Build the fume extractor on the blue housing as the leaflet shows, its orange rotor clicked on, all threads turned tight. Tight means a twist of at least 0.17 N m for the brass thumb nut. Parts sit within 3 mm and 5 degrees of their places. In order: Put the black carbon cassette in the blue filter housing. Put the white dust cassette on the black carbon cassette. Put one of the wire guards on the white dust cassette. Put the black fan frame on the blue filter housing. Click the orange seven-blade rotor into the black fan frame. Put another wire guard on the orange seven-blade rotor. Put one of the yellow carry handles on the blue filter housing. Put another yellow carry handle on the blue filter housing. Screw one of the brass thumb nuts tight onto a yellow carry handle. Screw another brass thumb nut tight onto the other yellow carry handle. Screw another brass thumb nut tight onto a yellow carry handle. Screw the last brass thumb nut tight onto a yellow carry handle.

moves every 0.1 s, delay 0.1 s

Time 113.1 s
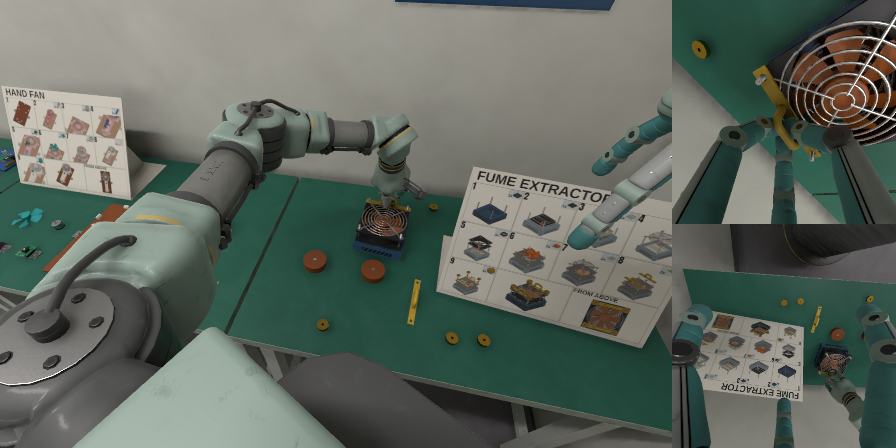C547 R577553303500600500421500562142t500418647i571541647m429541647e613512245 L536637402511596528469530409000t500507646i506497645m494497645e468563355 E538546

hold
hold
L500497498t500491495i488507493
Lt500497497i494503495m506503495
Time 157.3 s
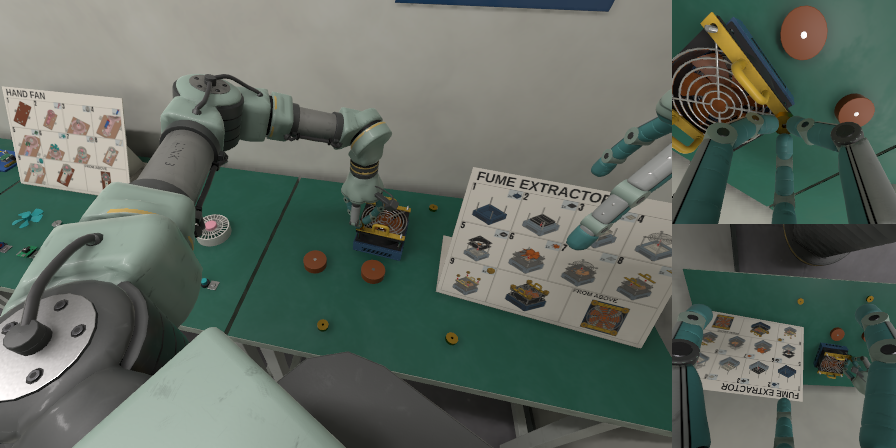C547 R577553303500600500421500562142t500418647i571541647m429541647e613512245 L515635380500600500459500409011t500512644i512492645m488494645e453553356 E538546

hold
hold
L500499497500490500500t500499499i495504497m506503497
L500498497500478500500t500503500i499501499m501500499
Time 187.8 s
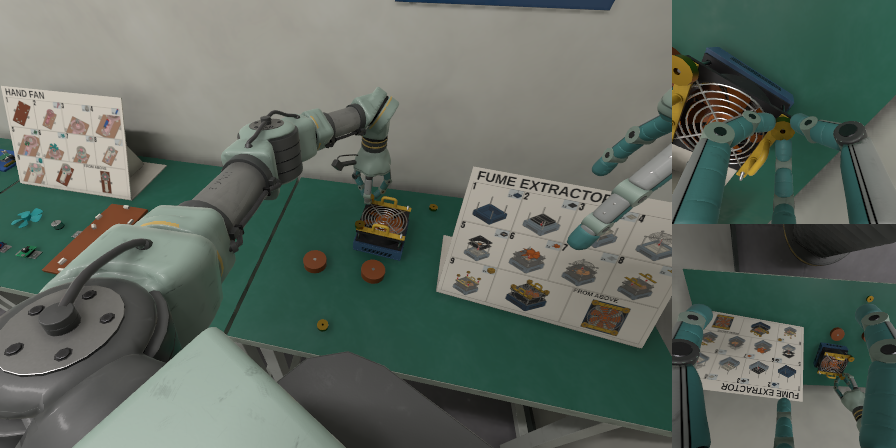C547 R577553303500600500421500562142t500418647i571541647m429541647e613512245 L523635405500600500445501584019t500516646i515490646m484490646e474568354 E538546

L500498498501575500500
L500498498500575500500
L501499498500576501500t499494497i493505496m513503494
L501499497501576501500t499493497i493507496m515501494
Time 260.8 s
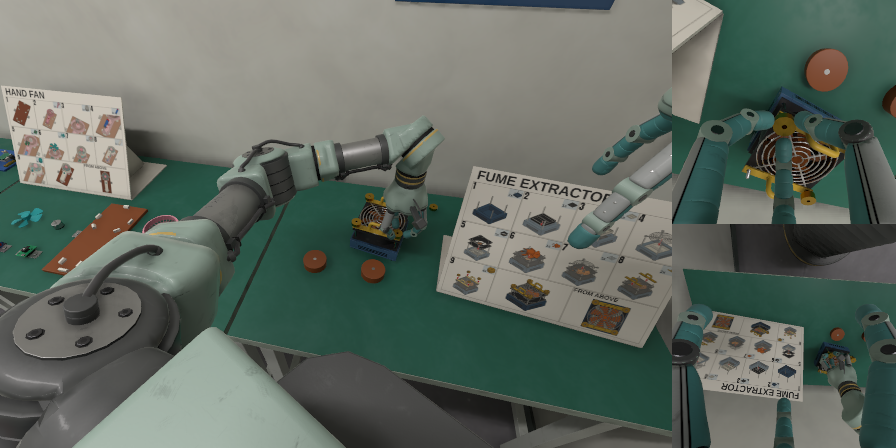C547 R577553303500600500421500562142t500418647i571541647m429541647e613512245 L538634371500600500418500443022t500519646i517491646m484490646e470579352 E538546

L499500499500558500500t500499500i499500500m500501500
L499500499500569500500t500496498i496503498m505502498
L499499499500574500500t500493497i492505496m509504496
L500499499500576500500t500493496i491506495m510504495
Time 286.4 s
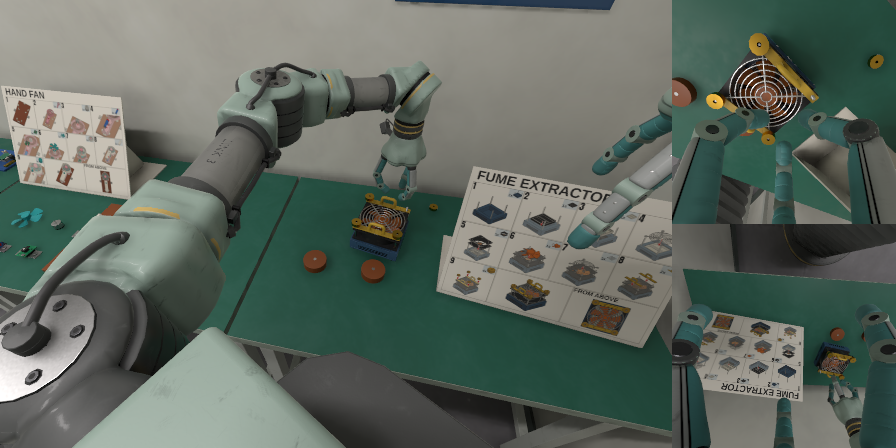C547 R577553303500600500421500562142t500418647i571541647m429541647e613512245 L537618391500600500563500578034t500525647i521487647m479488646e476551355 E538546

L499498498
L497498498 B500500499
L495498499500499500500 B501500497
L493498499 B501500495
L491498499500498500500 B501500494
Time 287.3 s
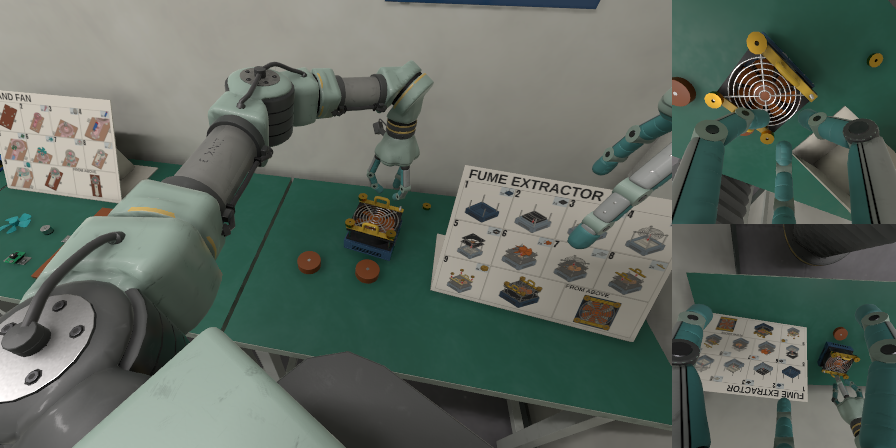C547 R577553303500600500421500562142t500418647i571541647m429541647e613512244 L533618391500600500561500580034t500525647i521487647m479488646e471550355 E538546

L479498499500497500500 B503501486
L476499499500496500500 B503500485
L475499499500496500500 B503500485
L473498498500496501500 B504500484
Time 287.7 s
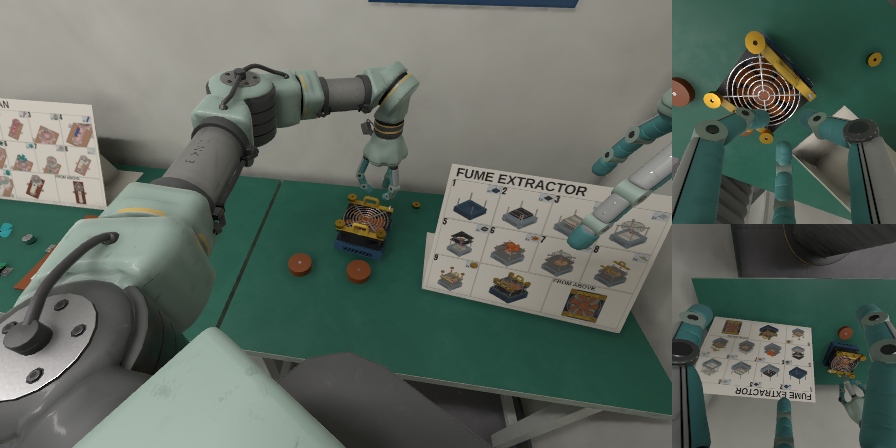C547 R577553303500600500421500562142t500418647i571541647m429541647e613512244 L525618391501600500557500582034t500525647i521487647m479488646e464552356 E538546

L471498498500496500500 B504500482
L469499498500495500500 B504500481
L468499497500495500500 B504501480
L466498496500494500500 B504501479
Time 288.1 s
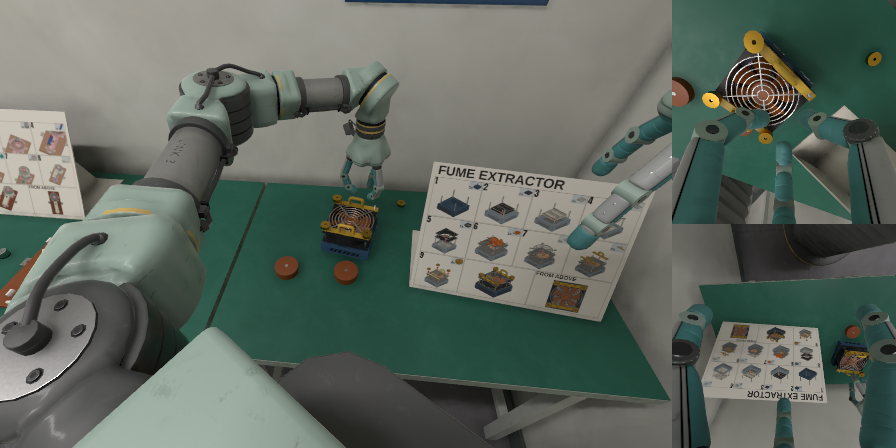C547 R577553303500600500421500562142t500418647i571541647m429541647e613512244 L516618391501600500553500585034t500525647i521487647m479488646e454552356 E538546

L465498496500494500500 B504501478
L464498495500494500500 B505500478
L463498494500494501500 B505500477
L463498494500494501500 B505500476
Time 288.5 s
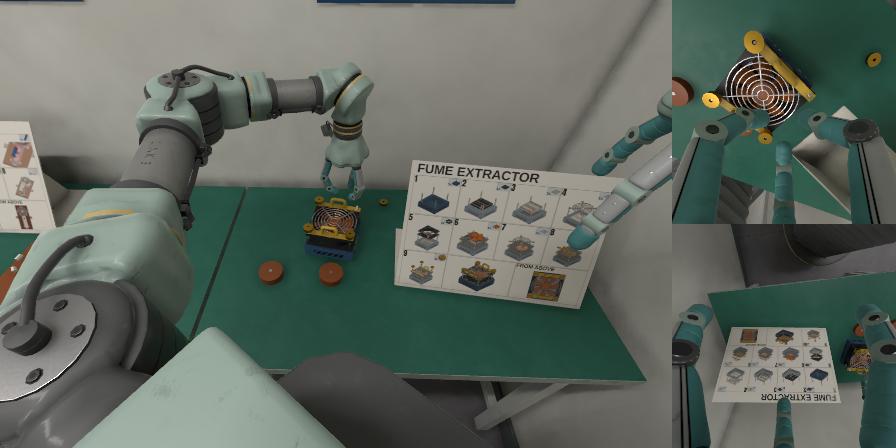C547 R577553303500600500421500562142t500418647i571541647m429541647e614512244 L504618390501600500547500588034t500525647i521487647m479488646e443551355 E538546

L462498493500494500500 B505501476
L461498492500494500500 B505501476
L460499492500494500500 B505500476
L460499491500494500500 B505500475
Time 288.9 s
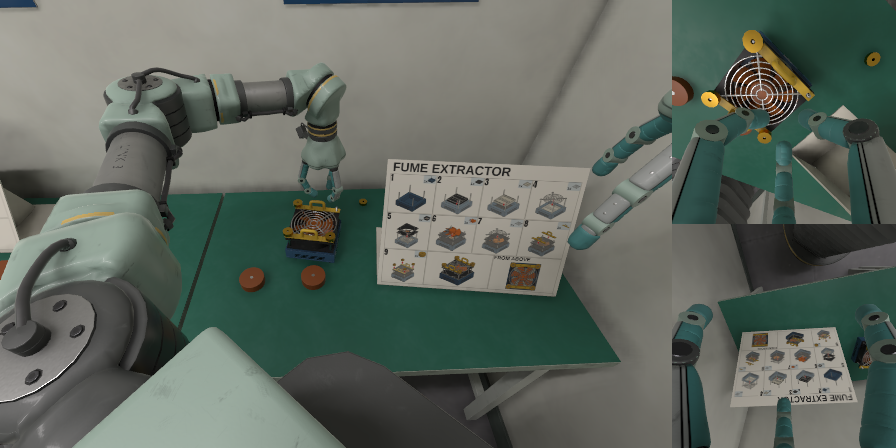C547 R577553303500600500421500562142t500418647i571541647m429541647e614512244 L491618388500600500540500591034t500525647i521487647m479488646e430552351 E538546

L461498490500494500500 B505501475
L461498489500494500500 B505501475
L461498489500494500500 B506500476
L461499488500494500500 B506500476
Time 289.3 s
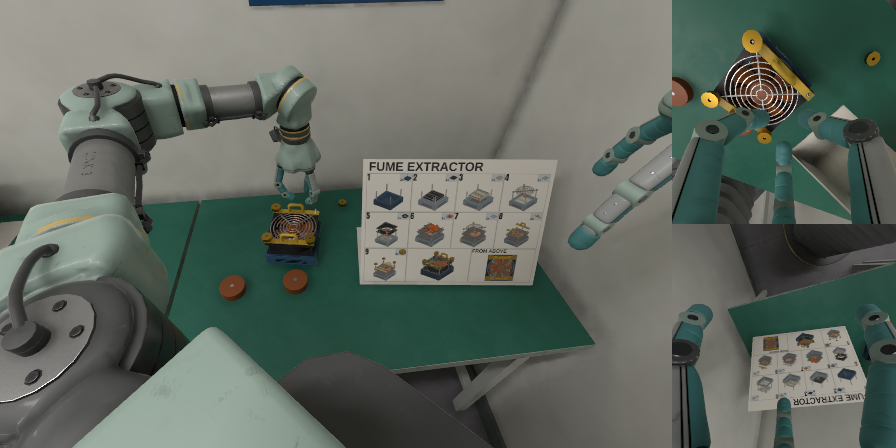C547 R577553303500600500421500562142t500418647i571541647m429541647e614512244 L477618386501600500534500594034t500525647i521487647m479488646e419552346 E538546

L463498487500494500500 B505501476
L464498487500494501500 B504501476
L464498486500494500500 B505500477
L465498486500494500500 B505500478
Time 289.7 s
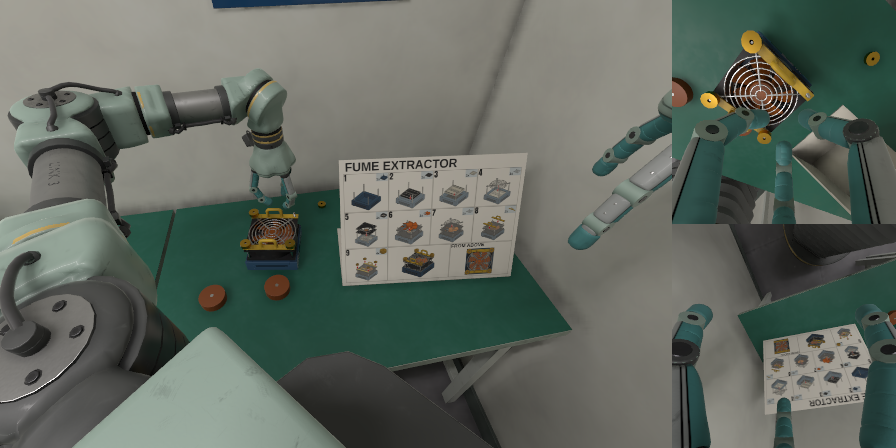C547 R577553303500600500421500562142t500418647i571541647m429541647e614512244 L465618382500600500527500596034t500525647i521487647m479488646e408553339 E538546

L467499486500494500500 B504500479
L469499486499494501500 B504501479
L469498486500495500500 B504501480
L471498486500495500500 B504500481
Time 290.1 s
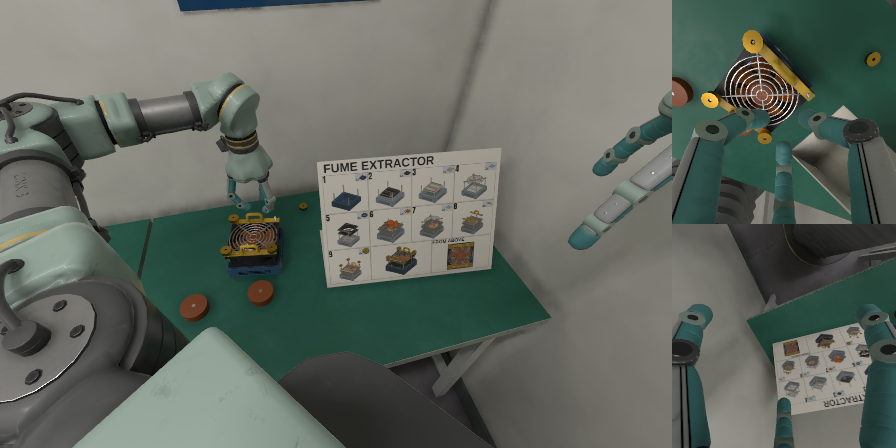C547 R577553303500600500421500562142t500418647i571541647m429541647e613512245 L455618378500600500521500598034t500525647i521487647m479488646e400553333 E538546

L473499487500495500500 B504500483
L476498486500496500500 B504500483
L477498488500496500500 B503500484
L479498488500496500500 B503500486
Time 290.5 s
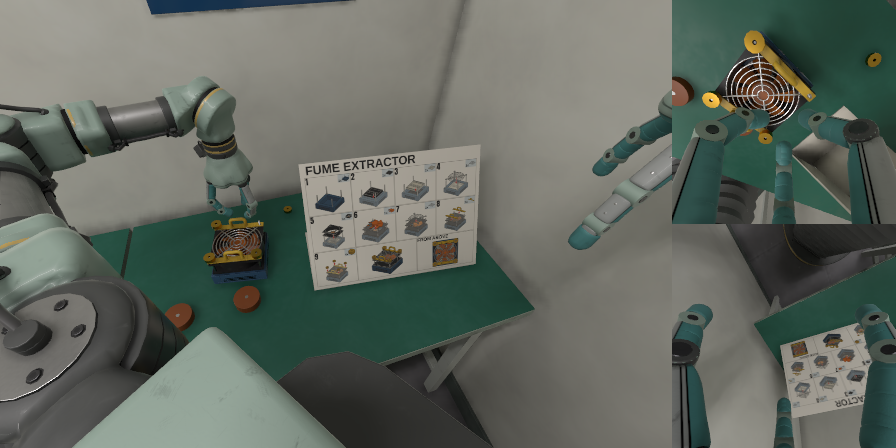C547 R577553303500600500421500562142t500418647i571541647m429541647e614512244 L444618374501600500515500599034t500525647i521487647m479488646e393553325 E538546

L480498489 B503501488
L482499490500497500500 B502501488
L484499491500497500500 B502500489
L487498491 B502500491
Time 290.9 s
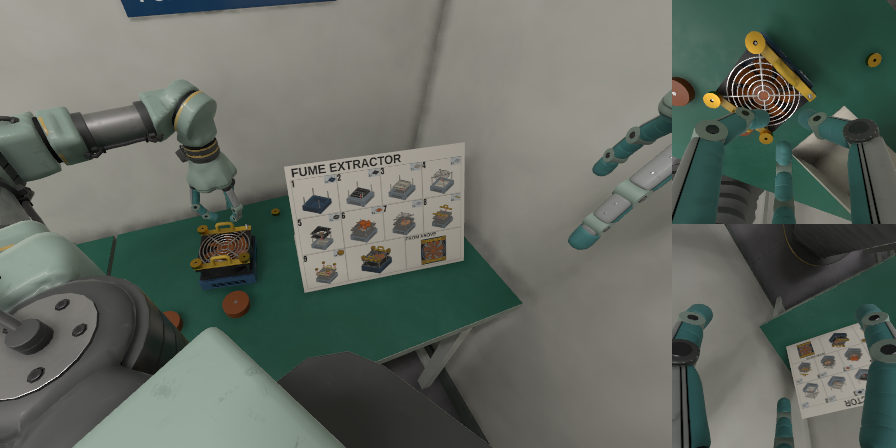C547 R577553303500600500421500562142t500418647i571541647m429541647e614512245 L438618370501600500511500599034t500525647i521487647m479488646e388553320 E538546

L490498492500498501500 B502500493
L492498494 B501500495
L493499495500499500500 B501500496
hold
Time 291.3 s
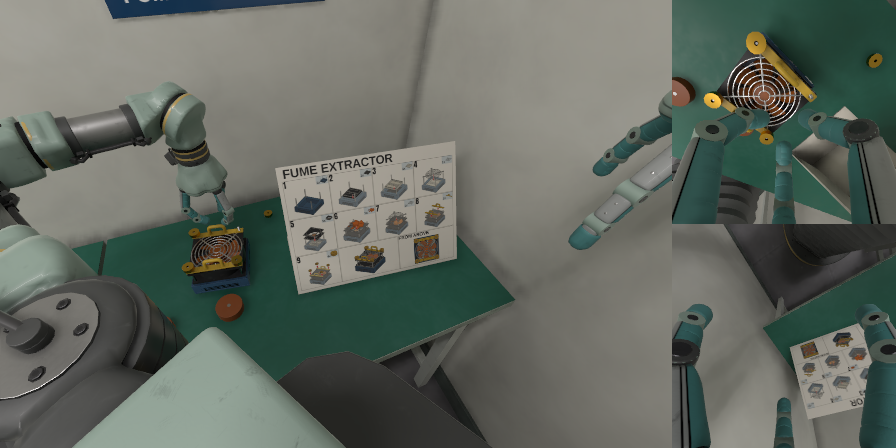C547 R577553303500600500421500562142t500418647i571541647m429541647e614512245 L434618369500600500509500600034t500525647i521487647m479488646e386553317 E538546

L497498497 B500500499
hold
L500498498
hold
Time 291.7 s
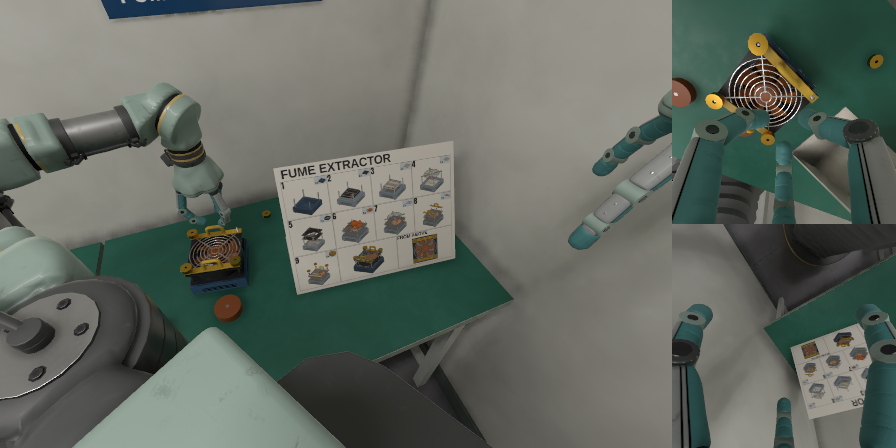C547 R577553303500600500421500562142t500418647i571541647m429541647e614512245 L433618368500600500508500600034t500525647i521487647m479488646e385553316 E538546

hold
L502501504500497500500
L504504512500493500500
L509510524500487500500
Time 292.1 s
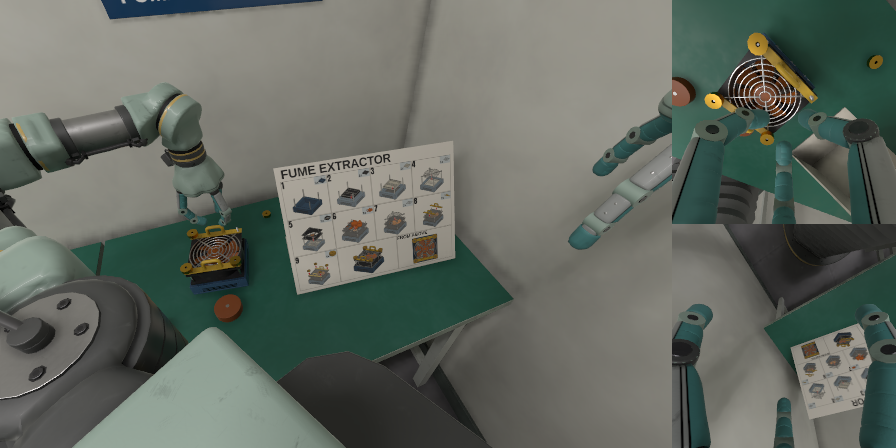C547 R577553303500600500421500562142t500418647i571541647m429541647e614512245 L434619370500600500505500600034t500525647i521487647m479488646e386553317 E538546

L514516536500481500500
L519523549500475500500
L522528558500470500500
L523532562501467501500
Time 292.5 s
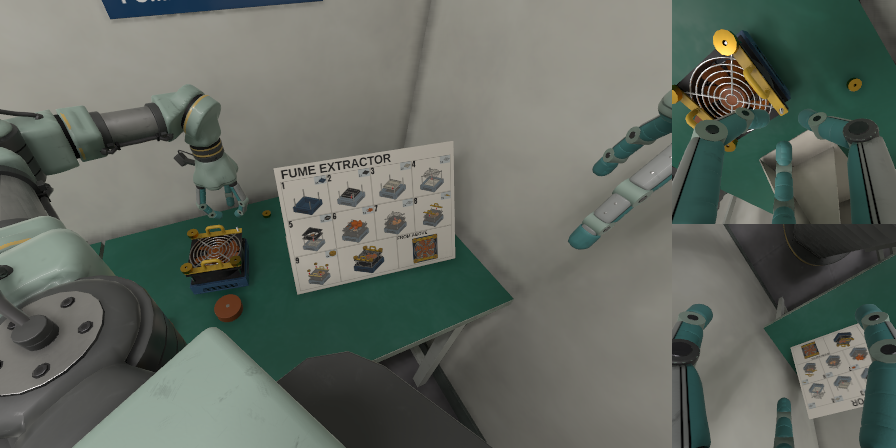C547 R577553303500600500421500562142t500418647i571541647m429541647e614512245 L439626385501600499479501598034t500525647i521487647m479488646e397554330 E538546

L523534562501467501500
L522534556501470501500
L519531548501474500500
L513526534501481500500
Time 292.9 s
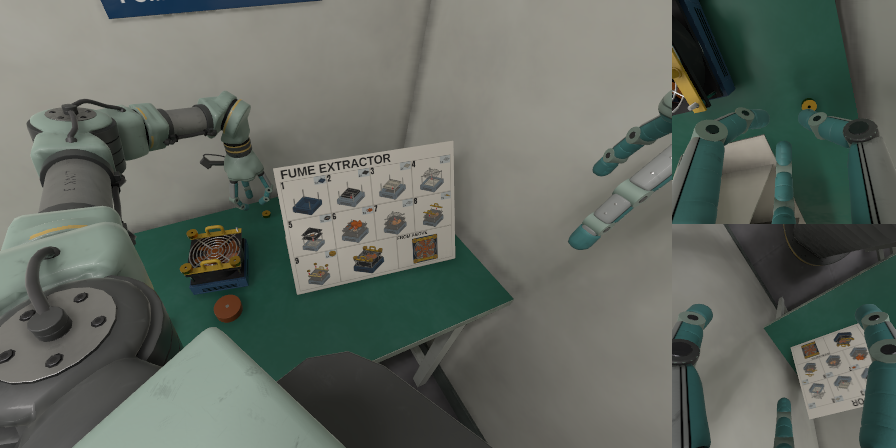C547 R577553303500600500421500562142t500418647i571541647m429541647e614512245 L446638404500600499446501584034t500525647i521487647m479488646e416559344 E538546

L508520521502488500500
L504512510502494500500
L502505503501497500500
hold
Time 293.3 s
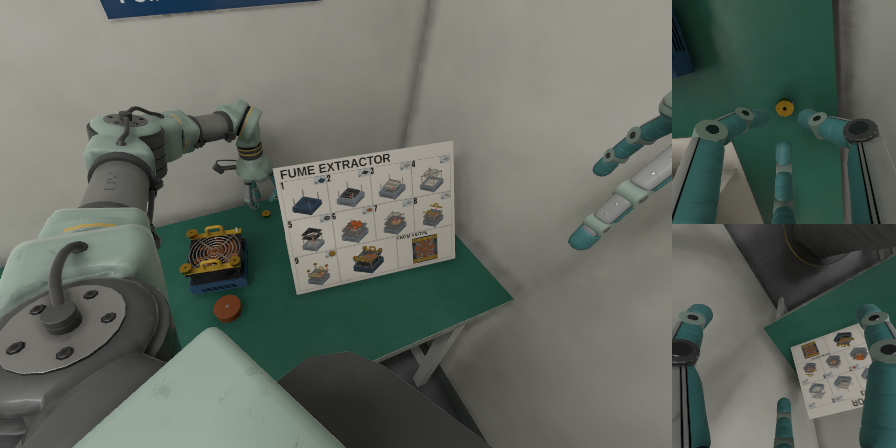C547 R577553303500600500421500562142t500418647i571541647m429541647e613512245 L448644410500600500437500578034t500525647i521487647m479488646e423563347 E538546

hold
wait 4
L501497498
hold
hold
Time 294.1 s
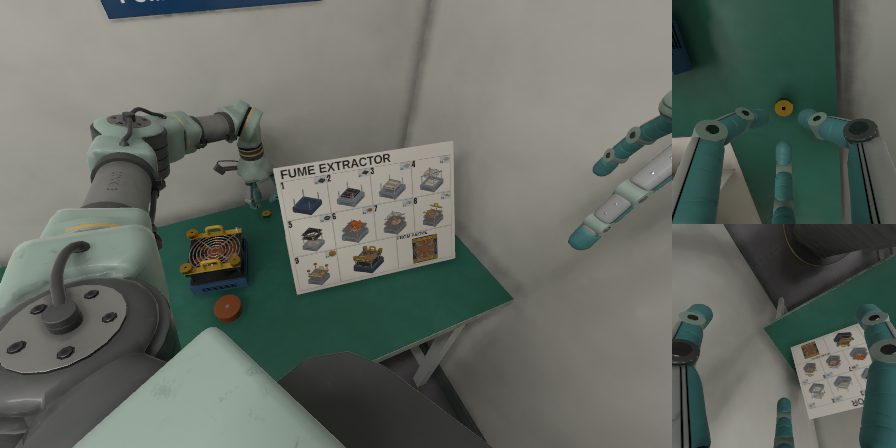C547 R577553303500600500421500562142t500418647i571541647m429541647e614512245 L449644410500600500437500578034t500525647i521487647m479488646e424563347 E538546

hold
L500498498500498500500
L500498498500496500500
L500498498500491500500
L501499498500487500500
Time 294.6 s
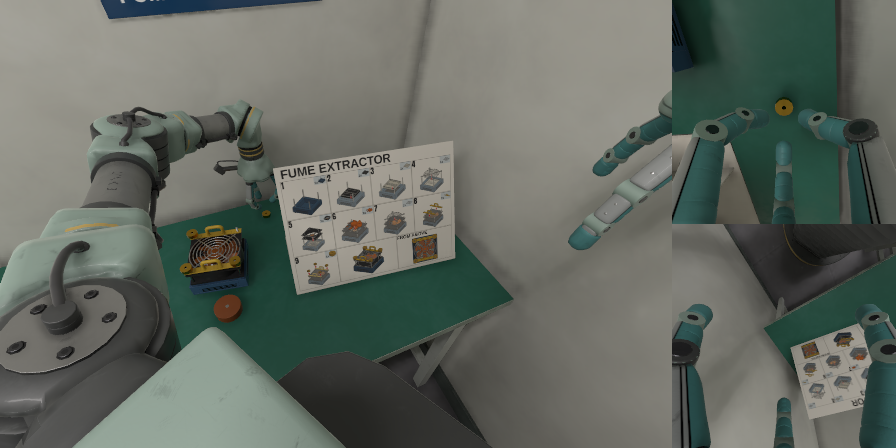C547 R577553303500600500421500562142t500418647i571541647m429541647e614512245 L449644410500600500434500575034t500525647i521487647m479488646e424563347 E538546

L501499498501484500500
L501501498501483500500
L500509498500487500500
L500519498500492500500
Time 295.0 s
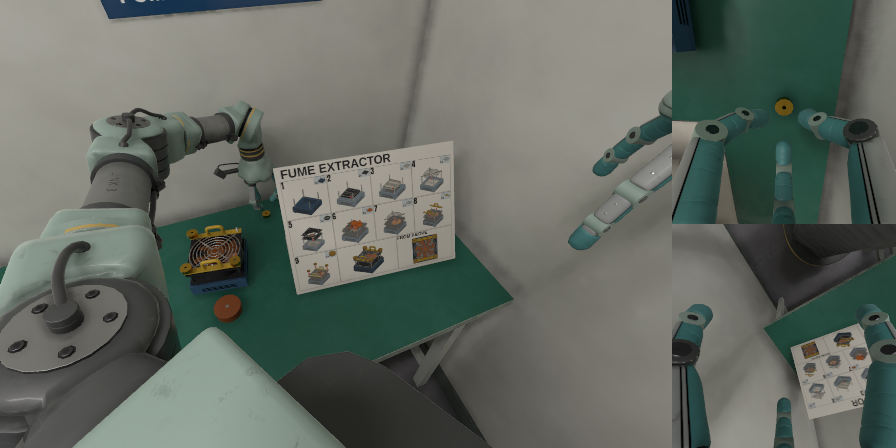C547 R577553303500600500421500562142t500418647i571541647m429541647e614512245 L449645410500600500421500562034t500525647i521487647m479488646e424564347 E538546

L501525498
L501525498
L501520498
L500514498
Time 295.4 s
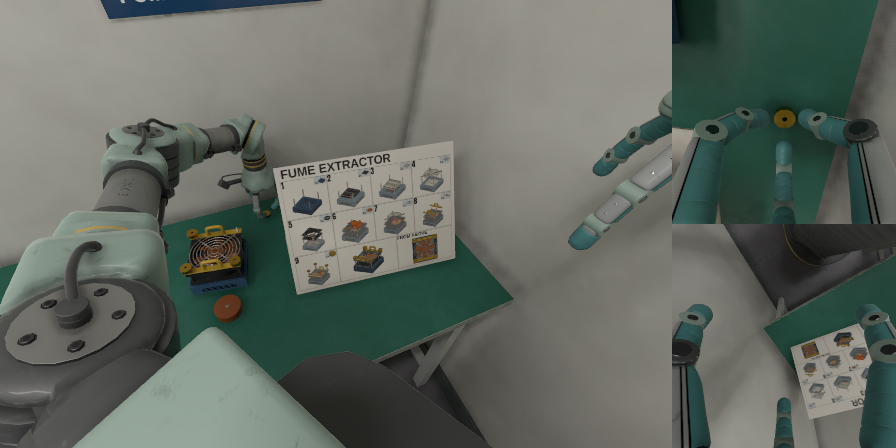C547 R577553303500600500421500562142t500418647i571541647m429541647e613512245 L449654410500600500419500559034t500525647i521487647m479488646e427569348 E538546

L500507498
hold
hold
hold
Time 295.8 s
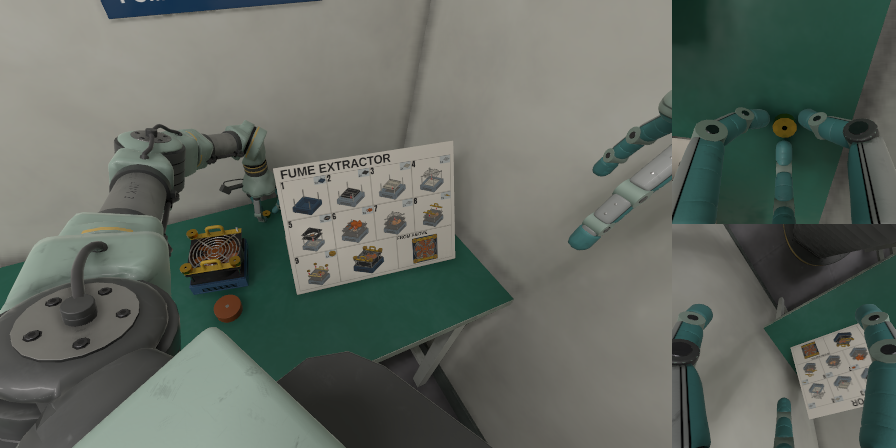C547 R577553303500600500421500562142t500418647i571541647m429541647e614512245 L449656410500600500419500559034t500525647i521487647m479488646e427570348 E538546

L500499498t500495500i496503500m503502500
L500500498m508505500
Lt500495500i496503500m506503500
Lt500495500i495503500m504502500
Lt500495500i495503500m503502500
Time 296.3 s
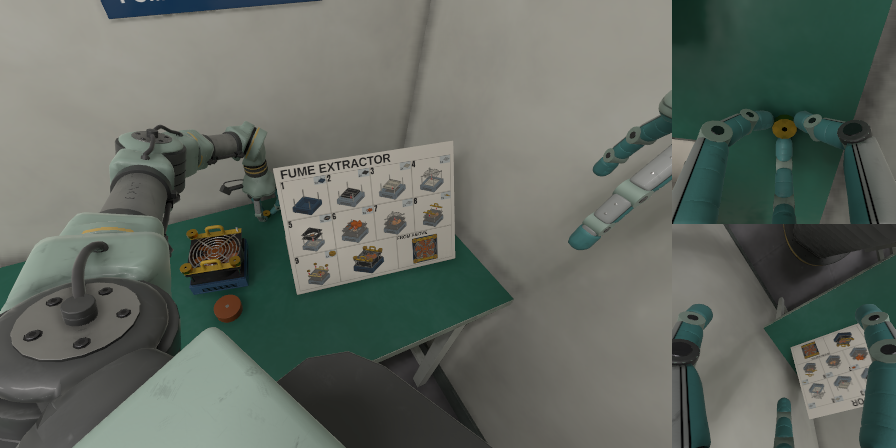C547 R577553303500600500421500562142t500418647i571541647m429541647e613512245 L449657410500600500419500559023t500520647i517490647m484491647e428571348 E538546

Lt500497498i496502498m504502498
L500494498t500496497i494504496m508505496
L500489498t500495496i493505495m509505495
L500481498m507505496
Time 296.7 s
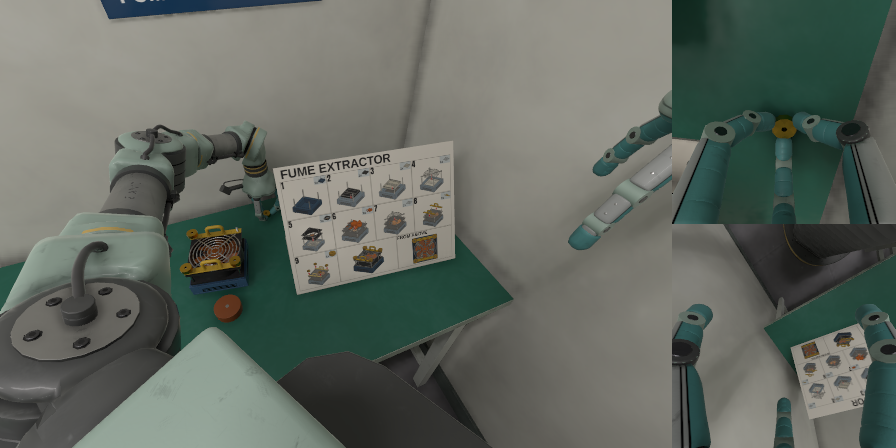C547 R577553303500600500421500562142t500418647i571541647m429541647e613512245 L449656410500600500419500559020t500519646i515491646m485491646e427570348 E538546

L500474498500499500500t500494498i494504497e496485500
L499469494500494500500m507504497
L497466488500487500500
L494465477500475500500
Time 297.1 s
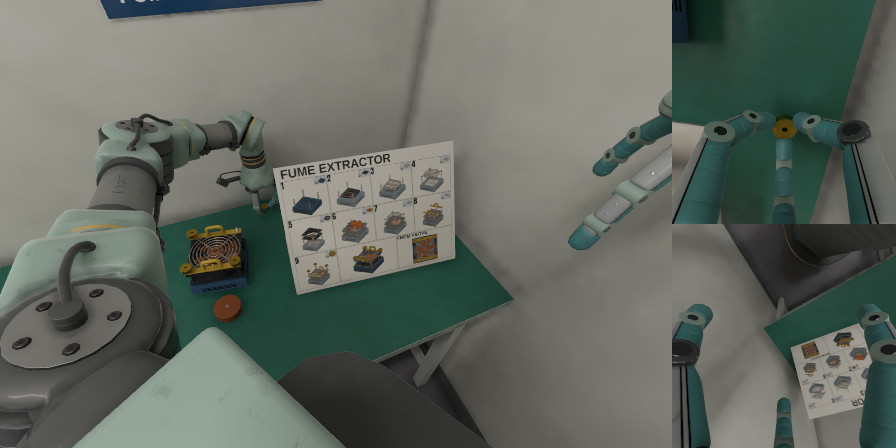C547 R577553303500600500421500562142t500418647i571541647m429541647e613512245 L449647409500600500416500554019t500519646i515491646m485492646e423564347 E538546

L490464467500463500500i493504497m508505496
L488464458500452500500t500493497
L486465453500446500500i492505496m509506495
L486468450500443500500t500492497i491505496m510506495
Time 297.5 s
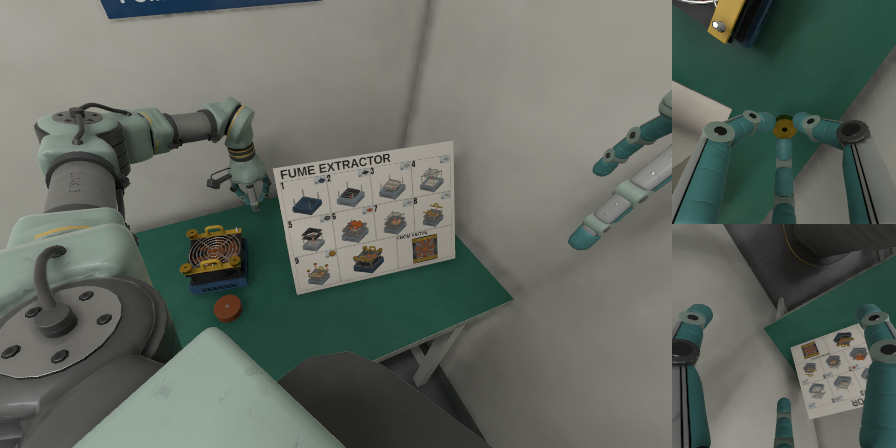C547 R577553303500600500421500562142t500418647i571541647m429541647e614512245 L445635397500600501400500508019t500518646i515491646m486492646e408558339 E538546

L486471451499443500500
L488477455499448500500m509506495
L490483462499455500500
L492493471500467500500
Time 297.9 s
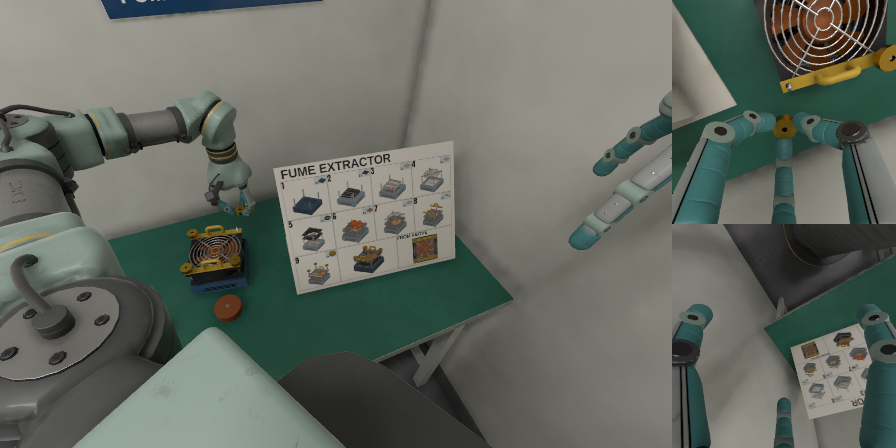C547 R577553303500600500421500562142t500418647i571541647m429541647e614512245 L441627382499600500414500449019t500518646i515491646m486492646e396555329 E538546

L494499481500477500500
L497501489
L499500494499494500500
L500499497
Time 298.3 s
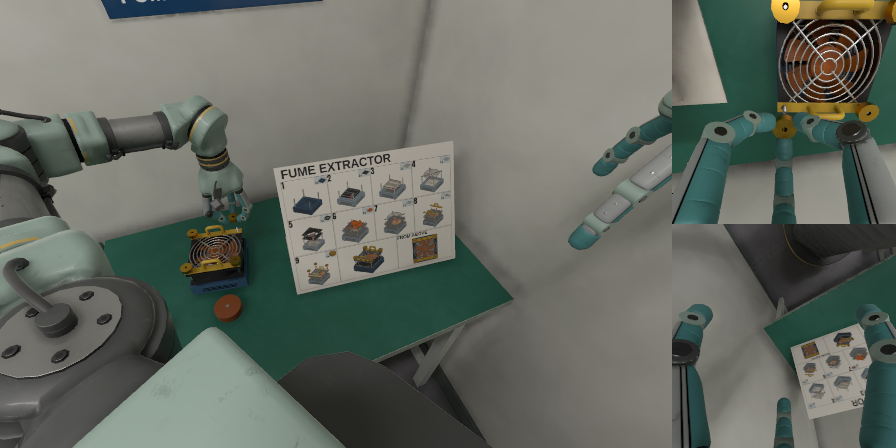C547 R577553303500600500421500562142t500418647i571541647m429541647e614512245 L439628377499600500426499433019t500518646i515491646m486492646e393554326 E538546

hold
hold
L500502500501494499500
L500506500501488499500
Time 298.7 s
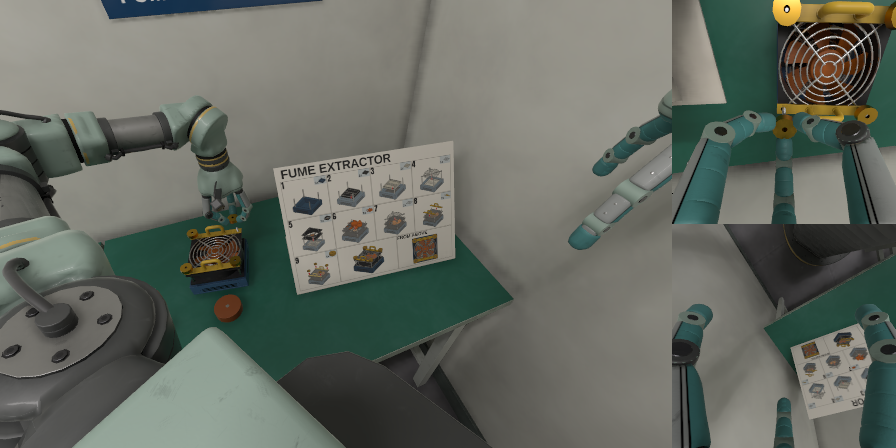C547 R577553303500600500421500562142t500418647i571541647m429541647e614512245 L439628377500600500427499431019t500518646i515491646m486492646e393554326 E538546

L499510500501483499500t500492496i492506495
L500510499501482500500
L500509499500487500500
L500506499
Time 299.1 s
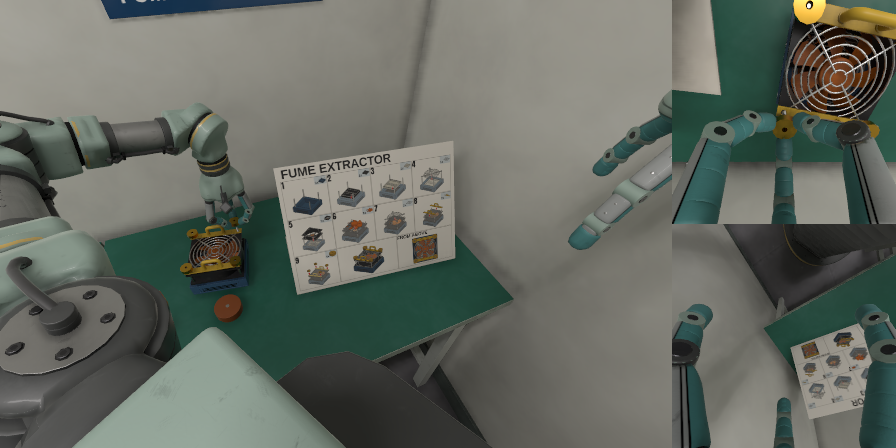C547 R577553303500600500421500562142t500418647i571541647m429541647e614512245 L439632378500600500442500419019t500518646i515491646m486492646e393555326 E538546

L500504499
L500502499
L500502498501500500500
L500502498
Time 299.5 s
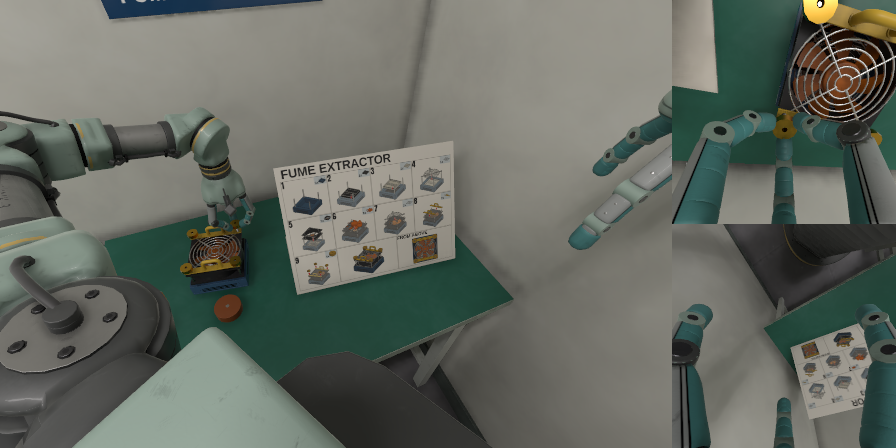C547 R577553303500600500421500562142t500418647i571541647m429541647e614512245 L439633378500600500443500418019t500518646i515491646m486492646e394555327 E538546

hold
hold
hold
L500500499500508500500
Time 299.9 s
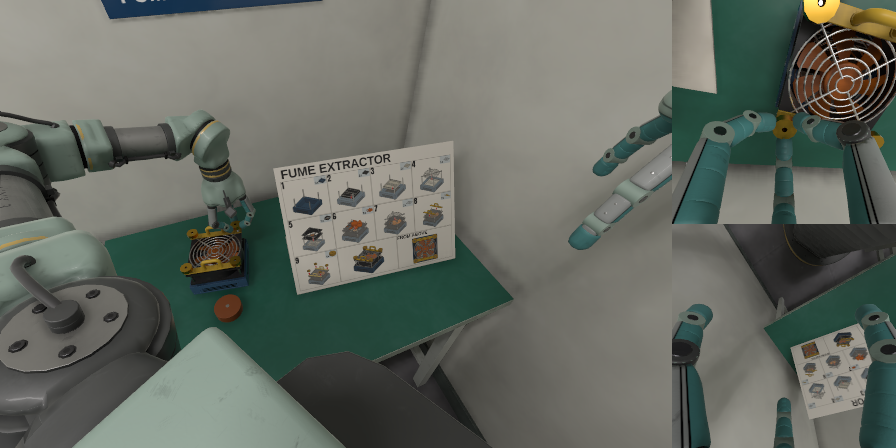C547 R577553303500600500421500562142t500418647i571541647m429541647e614512245 L439634378500600501443501418019t500518646i515491646m486492646e394555327 E538546

L501501499500518500500
L501502499500538500500
L501501499500556500500i493506496m509507495
L501500498500569500500
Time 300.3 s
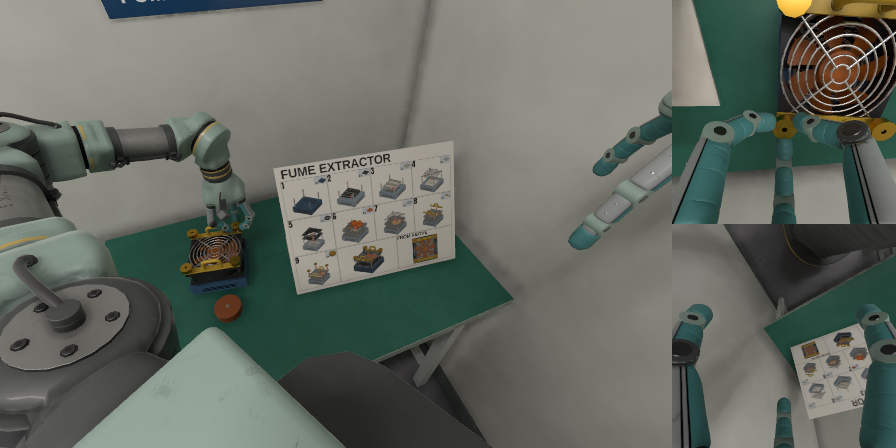C547 R577553303500600500421500562142t500418647i571541647m429541647e614512245 L439635378501600500418501443019t500518646i515491646m486492646e394555327 E538546

L501499498500574500500
L501498498500575500500
L501497498500576500500
L501497498500576500500
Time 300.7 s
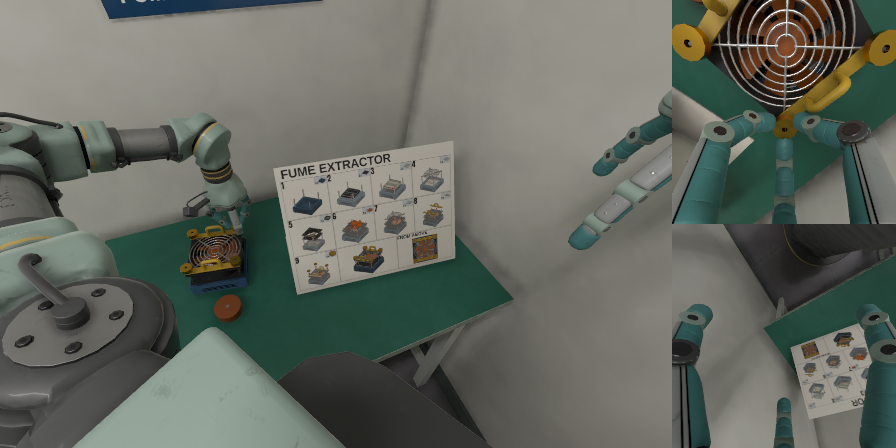C547 R577553303500600500421500562142t500418647i571541647m429541647e614512245 L439635378501600499403501526019t500518646i515491646m485492646e394555327 E538546

L501498498501576500500
L501498498501576500500
L500497498500576500500
L500497498500576500500
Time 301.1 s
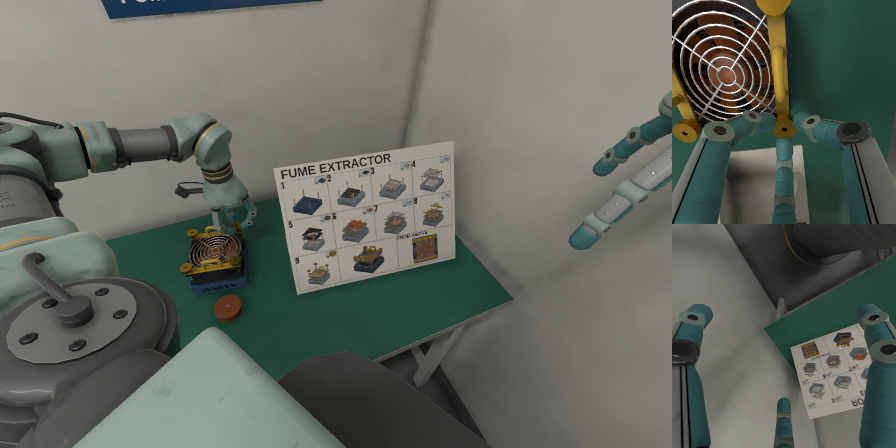C547 R577553303500600500421500562142t500418647i571541647m429541647e614512245 L440635377500600499459501591019t500518646i515491646m486492646e394555327 E538546

L500497498500576500500
L500497498500576500500
L500497498500576500500
L500498498500576500500t500491496i496510496m509505495
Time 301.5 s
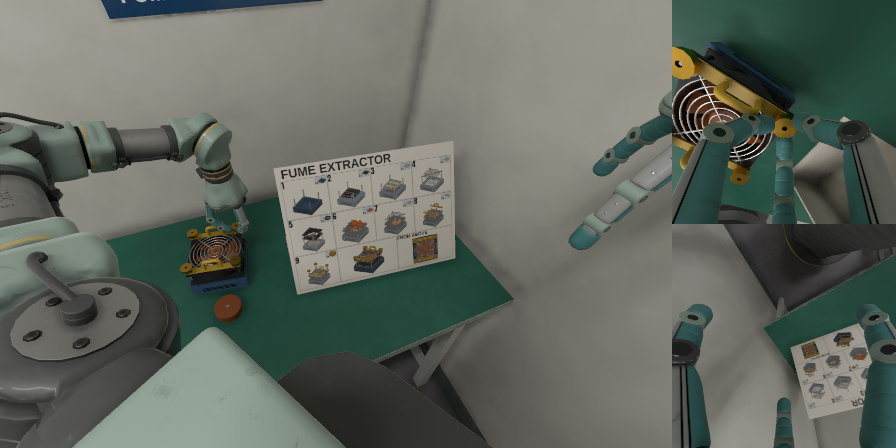C547 R577553303500600500421500562142t500418647i571541647m429541647e614512245 L439635377499600499544501590018t500519646i510487645m486494645e394555327 E538546

L500500499500577500500i501513498
L499500499500577499500
L499499500500577499500t500490496i497511497m506505497
L500499500500576499500
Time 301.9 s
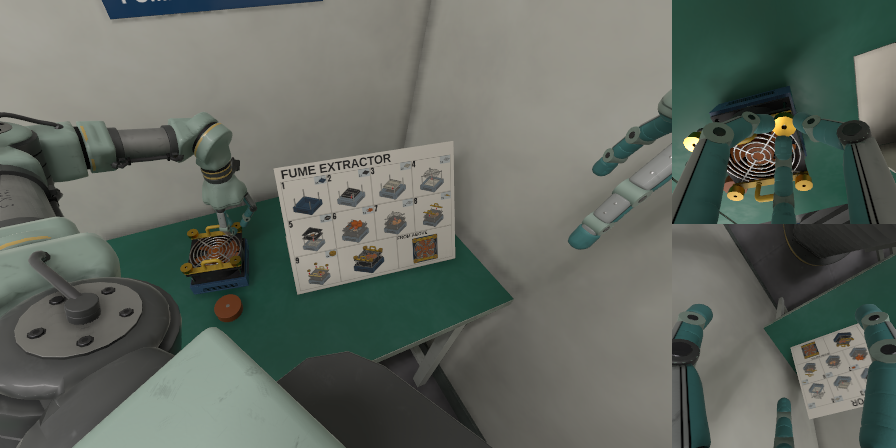C547 R577553303500600500421500562142t500418647i571541647m429541647e614512245 L439635377499600499594501533018t500519646i514490646m488492645e394555327 E538546

L500499500500576500500
L501499500500576500500
L501499500500576500500
L501499500500576500500
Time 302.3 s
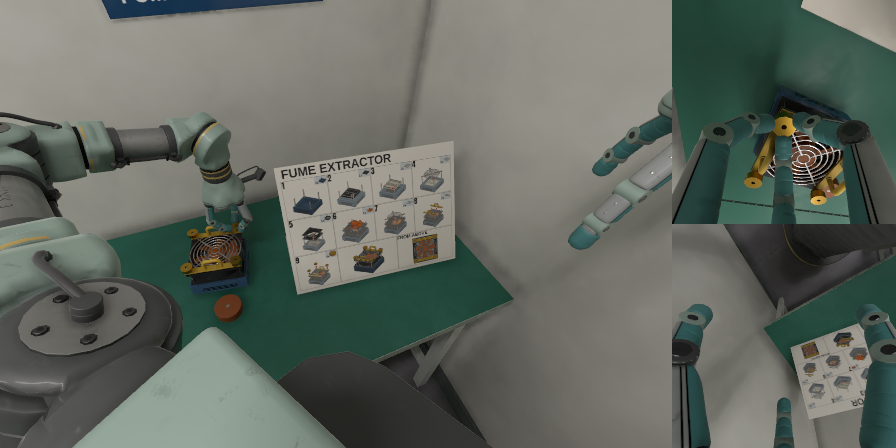C547 R577553303500600500421500562142t500418647i571541647m429541647e614512245 L439635377499600500580501439018t500518646i514489646m487492645e394555327 E538546

L501499499500576500500
L501501499500577500500t500492496i497510497m508500497
L501501499499573499500t500495497i498506498m505500498
L501501499499552500500
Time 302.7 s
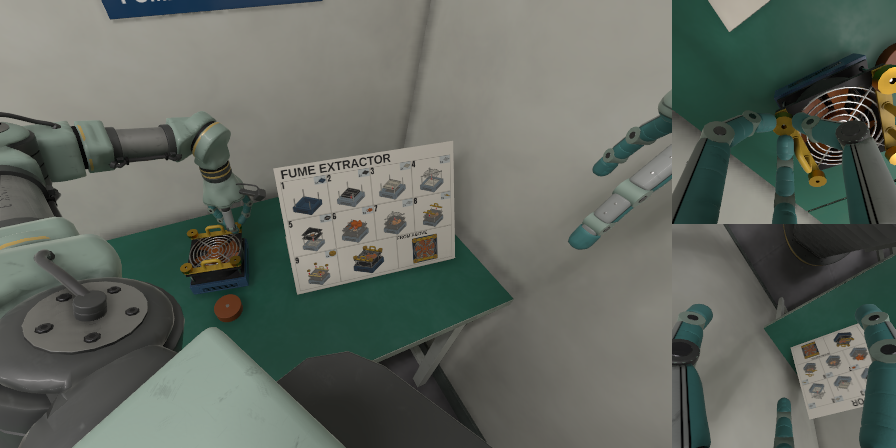C547 R577553303500600500421500562142t500418647i571541647m429541647e614512245 L439635378500600501504501400018t500518646i515491646m486493645e394555327 E538546

L501501498500528500500
hold
L501500498500503500500
Lt500493498i496507498m506503498
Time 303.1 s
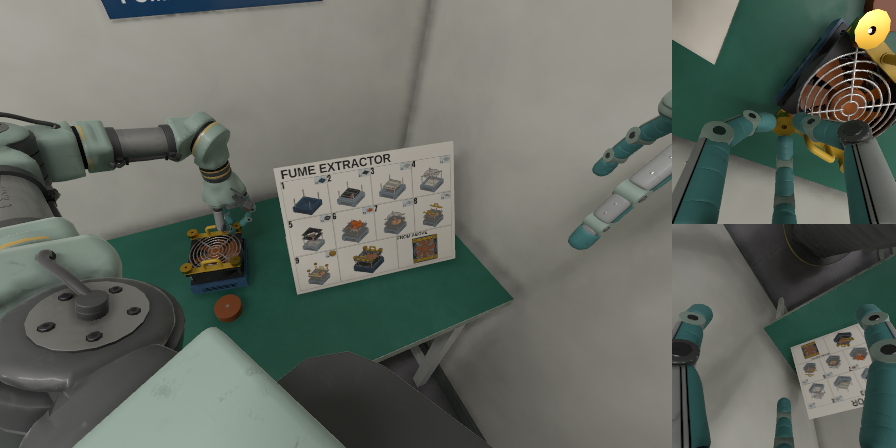C547 R577553303500600500421500562142t500418647i571541647m429541647e614512245 L439635378500600501480501402019t500518646i515491645m486493645e394555327 E538546

hold
hold
L502498497499490500500t500496499i498504499m503501499
L502496497499478500500t500500499i500500499m500499500
L502496497499458500500i501500500m499499500
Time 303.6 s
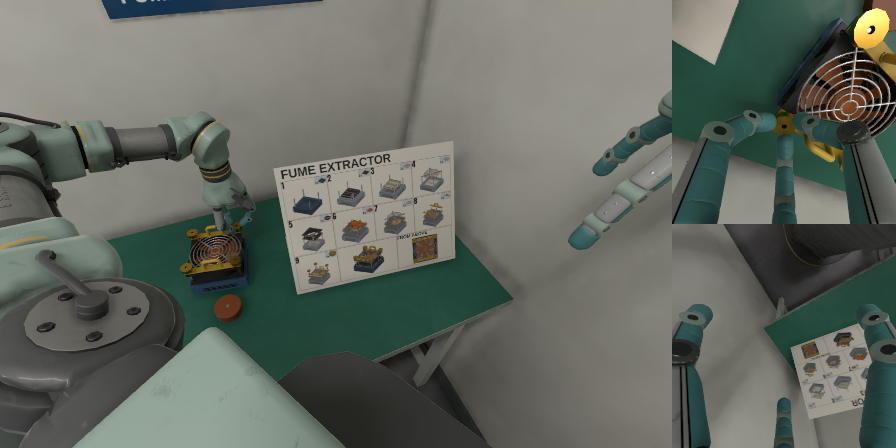C547 R577553303500600500421500562142t500418647i571541647m429541647e614512245 L439634378500600501484500401019t500518646i515491646m486493646e394555327 E538546

L502497497499442500500t500501499
L501498497500431500500i500499500
L500498498500427500500m501501499
L500499498500425500500t500499500m501502499
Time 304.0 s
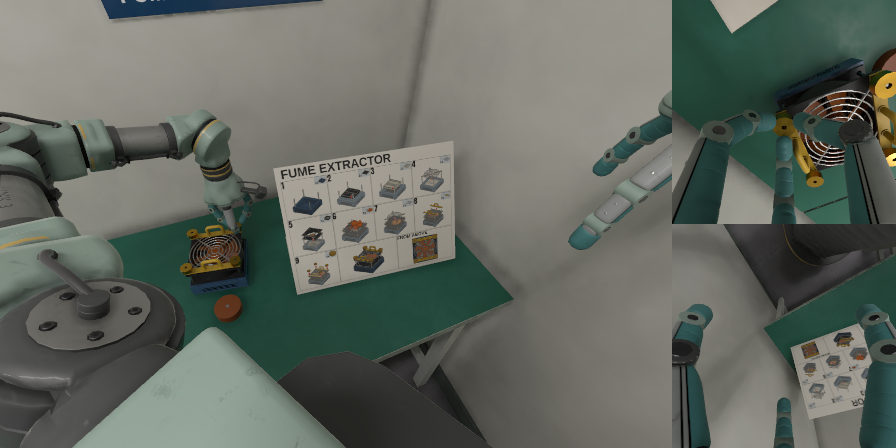C547 R577553303500600500421500562142t500418647i571541647m429541647e614512245 L439634377500600500548500412021t500519645i516491645m485491646e394555327 E538546

L500499498500425500500
L500499499501425500500
L500498499501425500500
L500498498500424500500
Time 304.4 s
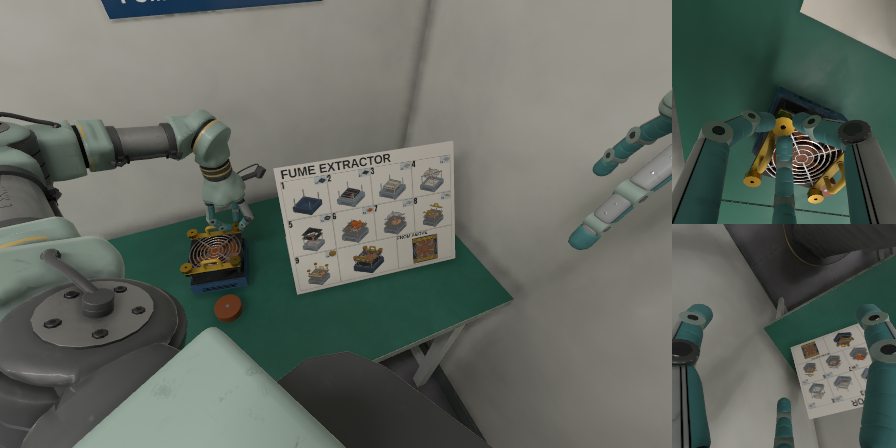C547 R577553303500600500421500562142t500418647i571541647m429541647e614512245 L439634378500600500598500480019t500518645i516491645m486492645e394555327 E538546

L501498498500424500500
L501499499500425500500
L500499499500425500500
L500499499500425500500
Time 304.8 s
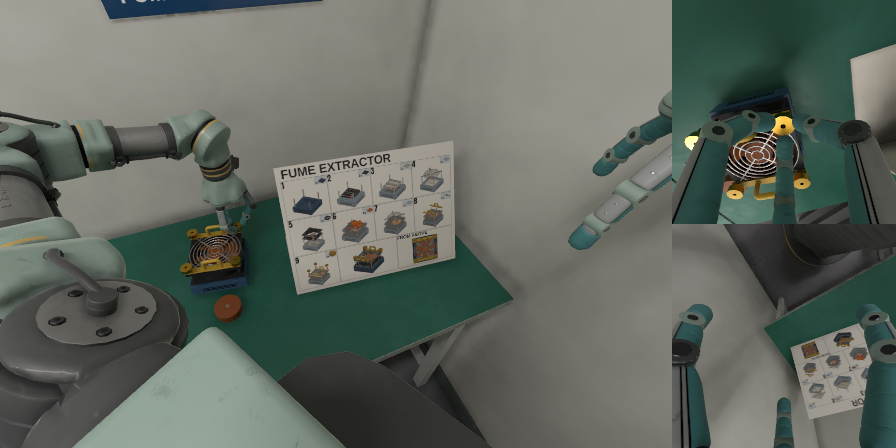C547 R577553303500600500421500562142t500418647i571541647m429541647e614512245 L439634377500600500578500563019t500518645i516491645m486493645e394555327 E538546

L500498499501425500500
L500498498501425500500
L500498498500425500500
L500499498500425500500
